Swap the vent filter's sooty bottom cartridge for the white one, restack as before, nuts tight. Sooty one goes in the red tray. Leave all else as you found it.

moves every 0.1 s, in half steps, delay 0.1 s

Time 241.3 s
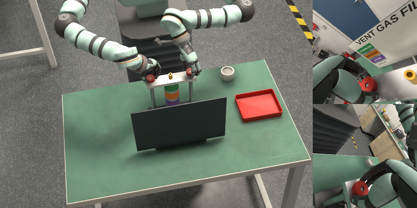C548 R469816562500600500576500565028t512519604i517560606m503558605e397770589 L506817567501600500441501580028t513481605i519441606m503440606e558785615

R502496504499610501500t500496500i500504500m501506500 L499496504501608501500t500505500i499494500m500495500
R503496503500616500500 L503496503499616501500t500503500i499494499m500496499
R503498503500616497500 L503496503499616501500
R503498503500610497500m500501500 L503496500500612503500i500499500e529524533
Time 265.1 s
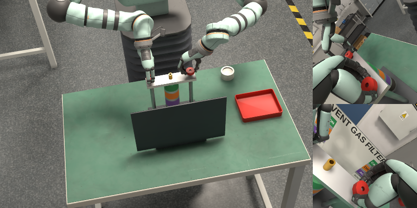C548 R469815562500600501520501402024t513522604i518558605m504559605e395753591 L506816568501600500599499514023t513479604i518442605m503442605e571787623

R497498503500382500500t501518495 L499498501499384501500m501507498
R497498503501388499500 L499496501499388501500
R499498501501390499500 L499496501500392500500e491486489
R500498500500390497500 L500498500500390500500
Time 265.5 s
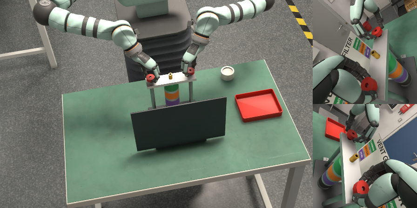C548 R469815562498600500588502452023t513523604i518558605m503559605e380759595 L506816568500600500554500584023t512478604i518442605m504442605e579785628

R499498501501388499500 L500498500500388500500t503483495
R500498503501384499500 L501498501500384500500
R501498501503386497500t500512497i499492498m500495499 L501498501500386500500t502489497i499507498m500505498
R503498503501396499500t500503499i500498499m500499499 L501496501500396497500t500497500i500502500m500502500
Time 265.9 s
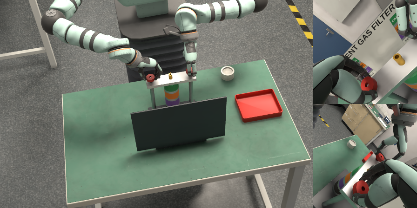C548 R468815562500600499594501534023t514522604i519558605m503558605e386768593 L506816568499600500472499596023t513478604i518442605m504442605e571779621

R502496504500422500500t500499500i500501500m500501500 L501496501500422497500t499500500i500499500m500499500
R503496506499490501500t500499500i500501500m500502500 L500496503500492497500t500501500i500499500m500498500
R503498506500558503500t500499500i500502500m500502500 L500496506501558499500t500501500i500498500m500498500
R503498506500598503500t500499500i500503500m500503500e427486522 L502496507501596499500t500502500i500497500m500498500
